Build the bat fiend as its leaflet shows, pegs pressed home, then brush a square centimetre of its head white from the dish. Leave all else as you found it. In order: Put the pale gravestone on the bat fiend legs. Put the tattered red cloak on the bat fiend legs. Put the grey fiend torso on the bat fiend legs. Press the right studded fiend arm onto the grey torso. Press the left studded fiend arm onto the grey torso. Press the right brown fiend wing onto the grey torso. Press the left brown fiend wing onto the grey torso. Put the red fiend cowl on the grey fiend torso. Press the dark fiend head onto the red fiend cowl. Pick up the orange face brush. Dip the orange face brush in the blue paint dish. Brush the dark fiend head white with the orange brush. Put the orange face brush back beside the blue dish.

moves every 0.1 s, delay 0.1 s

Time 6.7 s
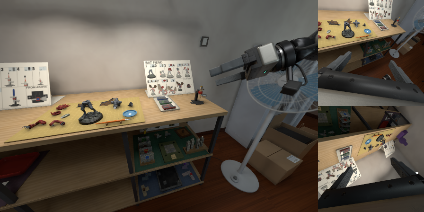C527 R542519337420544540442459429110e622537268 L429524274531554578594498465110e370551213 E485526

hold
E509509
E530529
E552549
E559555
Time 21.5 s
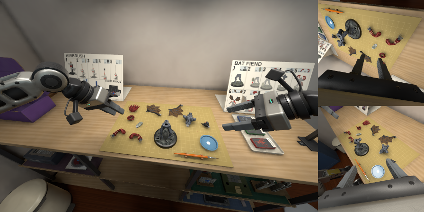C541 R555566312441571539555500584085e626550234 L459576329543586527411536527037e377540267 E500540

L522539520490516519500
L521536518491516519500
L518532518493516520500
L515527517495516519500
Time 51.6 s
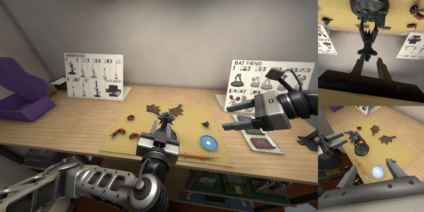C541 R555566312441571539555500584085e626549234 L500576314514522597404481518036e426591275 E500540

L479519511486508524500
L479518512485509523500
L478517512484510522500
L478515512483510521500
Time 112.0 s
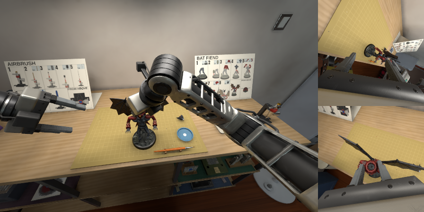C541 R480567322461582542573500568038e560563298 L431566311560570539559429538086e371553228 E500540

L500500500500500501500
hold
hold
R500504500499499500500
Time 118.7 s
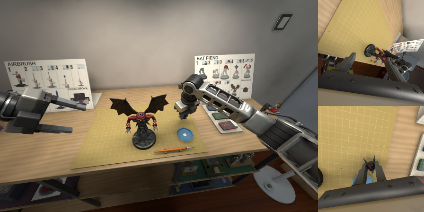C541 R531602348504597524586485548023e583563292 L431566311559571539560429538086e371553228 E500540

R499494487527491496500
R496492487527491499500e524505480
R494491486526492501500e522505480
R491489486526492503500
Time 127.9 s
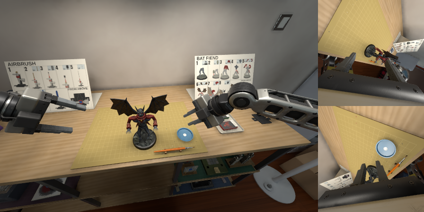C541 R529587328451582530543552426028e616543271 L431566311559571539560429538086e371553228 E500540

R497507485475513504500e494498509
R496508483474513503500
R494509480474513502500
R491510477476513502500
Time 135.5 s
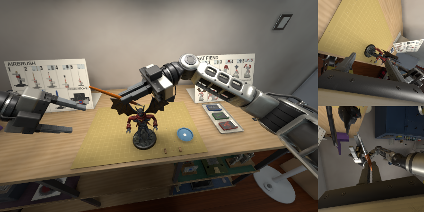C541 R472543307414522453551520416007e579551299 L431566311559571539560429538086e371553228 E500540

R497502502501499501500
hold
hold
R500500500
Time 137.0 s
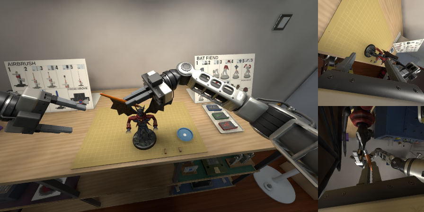C541 R473550312415521452552524418007e577555298 L431566311559571539560429538086e371553228 E500540

R507510507
R507512507
R507511506
R508514507
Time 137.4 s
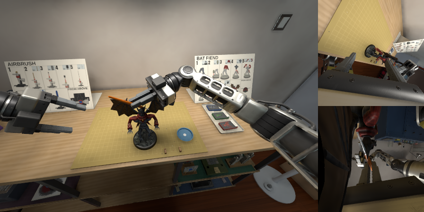C541 R476553315415521452552524418007e578557297 L431566311559571539560429538086e371553228 E500540

R508517509
R508520509
R508523508
R507525507
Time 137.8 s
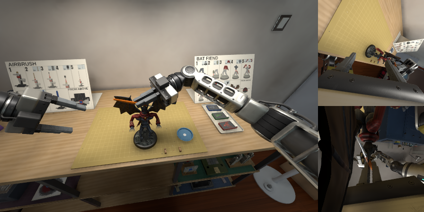C541 R479555318415523453552527419008e578557297 L431566311559571539560429538086e371553228 E500540

R507527507
R506529507
R505532506
R505535505
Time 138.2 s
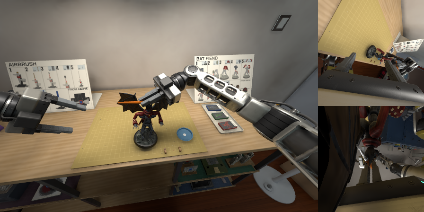C540 R482557322415525454552530420008e579557298 L430566311559571539560429538086e371553229 E500540

R505538505
R505541504
R498502502500500499500
L500502504
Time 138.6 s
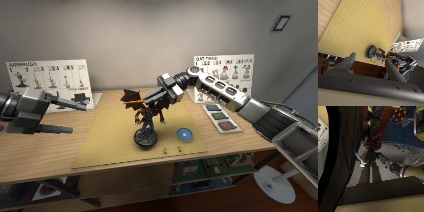C540 R485558325414523455551532420008e579558298 L430566311559571539560429538086e371553229 E500540

hold
hold
hold
R500503500
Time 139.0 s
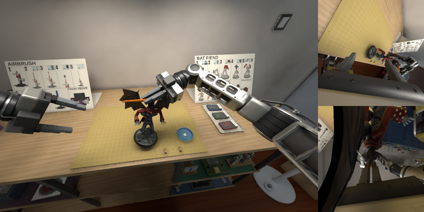C541 R484557324414526455551532421008e579556297 L431566311559571539560429538086e371553228 E500540

R500502500
R500501500
R499501500
hold
R497499498
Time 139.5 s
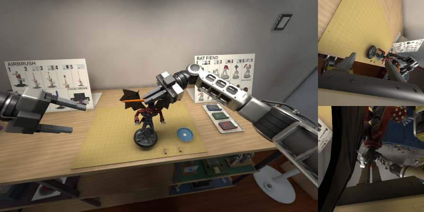C541 R484557324414526455551532420008e579557297 L431566311559571539560429538086e371553228 E500540

R495497495
R494496494
R494496495
R495495495
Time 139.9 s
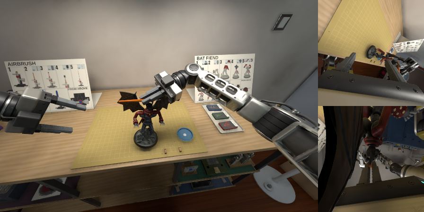C541 R483556322414525455551531420007e579557297 L431566311559571539560429538086e371553228 E500540

R495495494
R495496495
R495496495
R494495495
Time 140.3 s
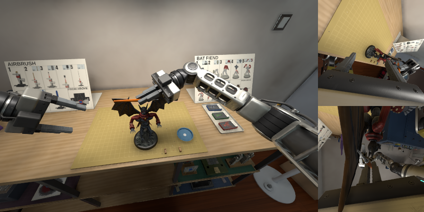C541 R480554320414525455551531420007e579556297 L431566311559571539560429538086e371553228 E500540

R494495495e500496501
R494495494e500496501
R495495494e500497501
R495496494
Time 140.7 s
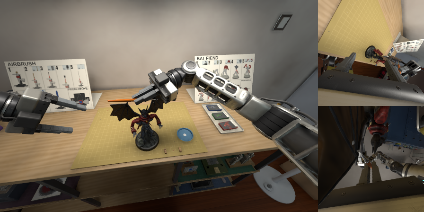C541 R478551317414525455551531420007e578555297 L431566311559571539560429538086e371553228 E500540

R494495494
R493494493
R491493491
R490492489
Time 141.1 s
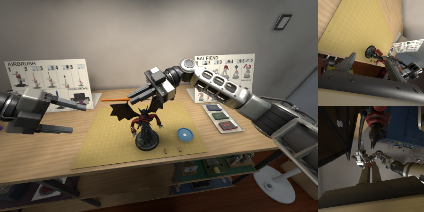C541 R475549314414525455551531420007e578554298 L431566311559571539560429538086e371553228 E500540

R489491489
R491492491
R494494494
R497497496
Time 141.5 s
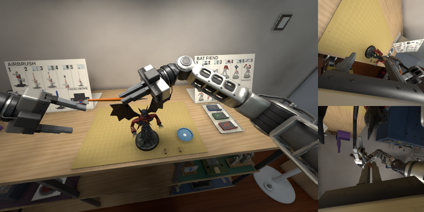C541 R471545310414525455551531420007e576553299 L431566311559571539560429538086e371553228 E500540

hold
R499500500
hold
hold
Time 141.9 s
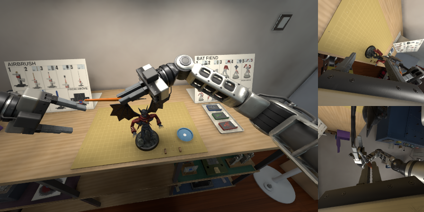C541 R470545309414525455551531420007e576553299 L431566311559571539560429538086e371553228 E500540

hold
R507500499501501499500
R515502498502502497500
R526510497503503496500 L500500500
R534521496502504495500
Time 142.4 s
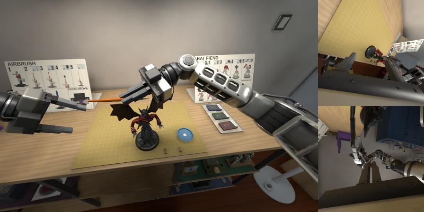C541 R473545309414527456551532420007e579552298 L431566311559571539560429538086e371553228 E500540

R539530495501505494500
R540537495501507492500e541503473
R539542496500509491500e539501471
R537544497499510491500e535501470
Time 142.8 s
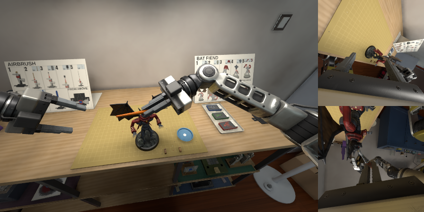C541 R489557307414536465546529416007e595554289 L431566311559571539560429538086e371553228 E500540

R534547497497510490500
R531549498496512489500
R528552499494514488500
R524553499493514487500
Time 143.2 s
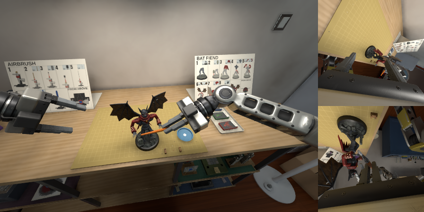C541 R504577306415548477536520409007e609555276 L431566311559571539560429538086e371553228 E500540

R518551500493514487500
R513545501493513488500
R508533501494510491500
R504521501496506493500
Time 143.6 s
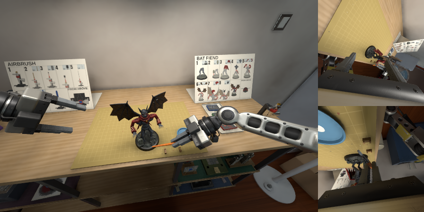C541 R512599306422561488518504402007e613556270 L431566311559571539560429538086e371553228 E500540

R501511500498503496500
R500504500
R500501500
hold
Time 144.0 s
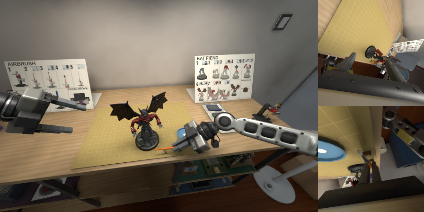C541 R513605306425566491512500401007e612556270 L431566311559571539560429538086e371553228 E500540

hold
R499503500
R500506500
R500508501
R500507501
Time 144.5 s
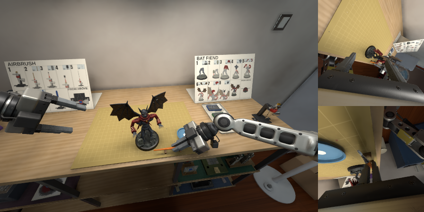C541 R513606306425565490513500401007e612557270 L431566311559571539560429538086e371553228 E500540

R500506500
R500505500
R500504500
R500502500500500500516
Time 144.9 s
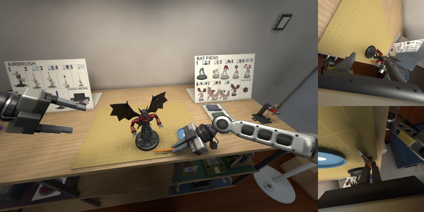C541 R513609306425565490512500401007e611558270 L431566311559571539560429538086e371553228 E500540

hold
hold
hold
hold
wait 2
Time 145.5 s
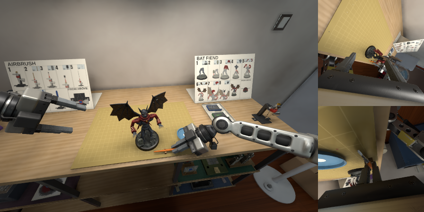C541 R513610306425565490512500401022e611558270 L431566311559571539560429538086e371553228 E500540

hold
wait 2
R500499500501500495500
R500499500502500490500e497488511
R500499500502500486500
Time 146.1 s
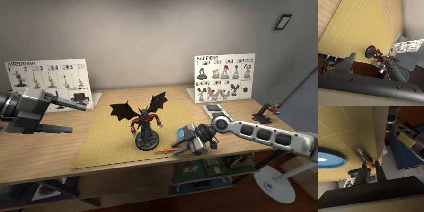C541 R513609306428569491512500401023e611558271 L431566311559571539560429538086e371553228 E500540

R500499500502500483500
R501500500502500484500
R501500501502500488500
R501501500501500493500
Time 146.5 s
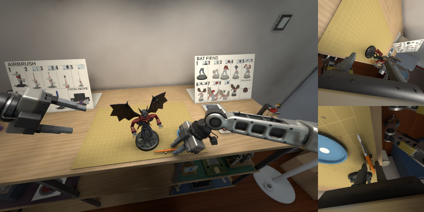C541 R513610306445584493512500401023e608553278 L431566311559571539560429538086e371553228 E500540

R500500500501500497500
hold
hold
R500500500500500500476
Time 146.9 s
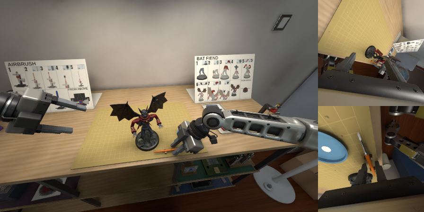C541 R513610306449586495512501401023e606552280 L431566311559571539560429538086e371553228 E500540

hold
hold
hold
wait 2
R500493500
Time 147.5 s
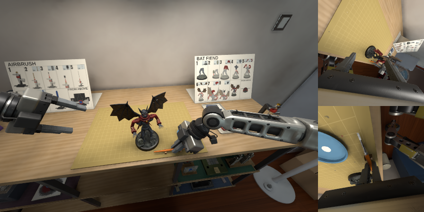C541 R513610306449586495512501401007e606552280 L431566311559571539560429538086e371553228 E500540

R500485500499499500500
R500480501495496502500
R500480502490493505500
R499483505485490509500
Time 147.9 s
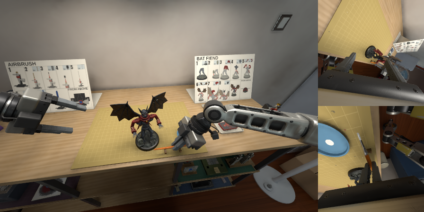C541 R513603307448584488516496401007e606550280 L431566311559571539560429538086e371553228 E500540

R499487508482488512500
R499490511482487514500
R499490513483487515500
R498489515484487516500
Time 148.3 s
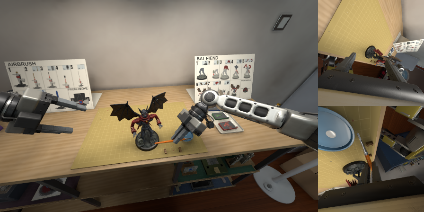C541 R513598311439567458536477410007e601553284 L431566311559571539560429538086e371553228 E500540

R497489515485487516500
R497492512489490515500
R498496508493493512500
R499499505496496507500
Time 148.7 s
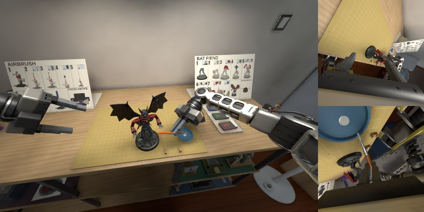C541 R512593316435542437556471423007e588559291 L431566311559571539560429538086e371553227 E500540

hold
R500500501500499500500
hold
R500501500500500500500
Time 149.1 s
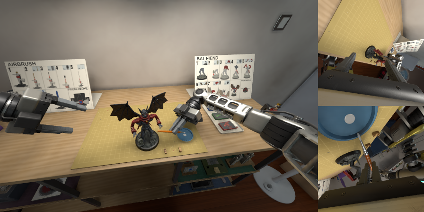C541 R512593317435538434560472425007e584561293 L431566311559571539560429538086e371553228 E500540

hold
R500500500
hold
R500500500
R501504500
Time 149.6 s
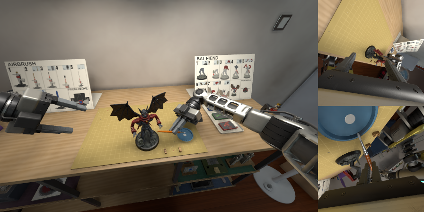C541 R512593317435538434560472425007e584561293 L431566311559571539560429538086e371553228 E500540

R501508500
R500509500
R500508500
R500508500
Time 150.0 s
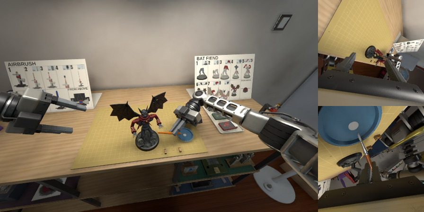C541 R512596317435538434560472425007e584562292 L431566311559571539560429538086e371553228 E500540

R500507500
hold
R500501500
hold
hold
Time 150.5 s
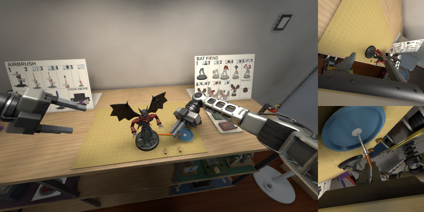C541 R512599317435538434560472425007e583563292 L431566311559571539560429538086e371553228 E500540

hold
R500494500
R501486499
R507478497
R512473494500500501500e519488496
R509464490499503504500e526487491
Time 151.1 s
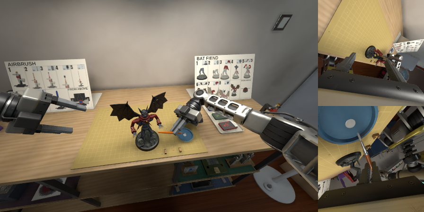C541 R513593317435538434560472425007e586561292 L431566311559571539560429538086e371553227 E500540

R500455487499506508500
R486450490501509511500
R474450494503512514500
R467451498504514515500
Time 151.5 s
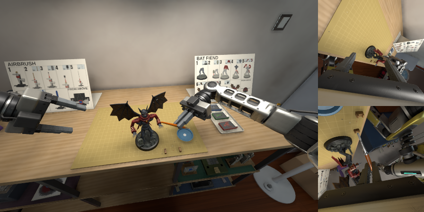C541 R513575312427532440556478420007e596556287 L431566311559571539560429538086e371553228 E500540

R465452500506515514500
R462454501507514514500e502497500
R460456502508514514500
R458458504509515515500
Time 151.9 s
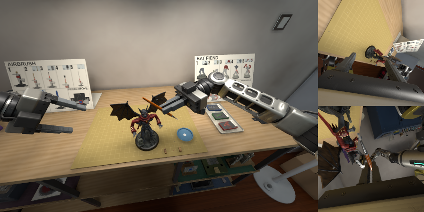C541 R498554312411519459541496409007e599555285 L431566311559571539560429538086e371553228 E500540

R457462504510515514500
R458473503508512512500
R461486503506508509500
R474501502503505505500
